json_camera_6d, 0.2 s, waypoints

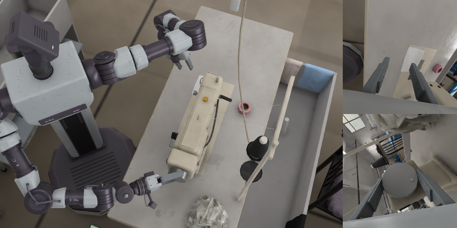R 26 248 1524, 92 -21 33, -24 35 90, 79. L 72 -225 1875, 39 53 75, 85 10 -51, 51. Camera 2419, 1 -44 -90
{"right": {"position": [0.026, 0.248, 1.524], "rotation": [0.309, 0.911, -0.273, -0.245, 0.354, 0.903], "gripper": 0.079}, "left": {"position": [0.072, -0.225, 1.875], "rotation": [0.348, -0.840, 0.417, 0.854, 0.100, -0.511], "gripper": 0.051}}

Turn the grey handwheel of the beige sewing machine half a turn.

{"right": {"position": [0.026, 0.247, 1.523], "rotation": [0.328, 0.869, -0.372, -0.082, 0.418, 0.905], "gripper": 0.070}, "left": {"position": [0.072, -0.225, 1.875], "rotation": [0.348, -0.840, 0.417, 0.853, 0.100, -0.511], "gripper": 0.051}}
